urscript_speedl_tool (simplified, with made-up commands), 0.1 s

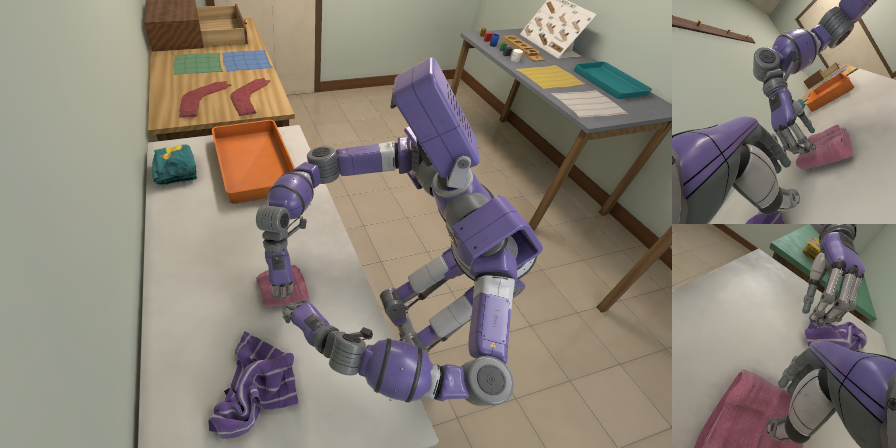R -101 963 698, -4 97 23, 20 23 -95, 41, tips 15 19 124, 21 75 125, 4 75 126, -12 75 122. L -43 927 551, -30 89 35, 58 46 -67, 30, tips 15 -24 125, 21 -69 126, 4 -70 125, -12 -69 122. Base. Camera 1034, 4 71 70, 100 -5 0

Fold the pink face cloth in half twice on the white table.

right: speedl(in_tool([0.000, 0.061, 0.015, 0.25, -0.07, -0.20]), a=5)
right: rq_move(144)
right: set_thumb([0.000, 0.000, 0.000])
right: set_index([0.000, 0.000, 0.000])
right: set_middle([0.000, 0.000, 0.000])
right: set_ring([0.000, 0.000, 0.000])
left: speedl(in_tool([0.000, 0.000, 0.000, 0.00, 0.00, 0.00]), a=5)
left: rq_move(175)
left: set_thumb([0.000, 0.000, 0.000])
left: set_index([0.000, 0.000, 0.000])
left: set_middle([0.000, 0.000, 0.000])
left: set_ring([0.000, 0.000, 0.000])
set_base([0.000, 0.000, 0.00])
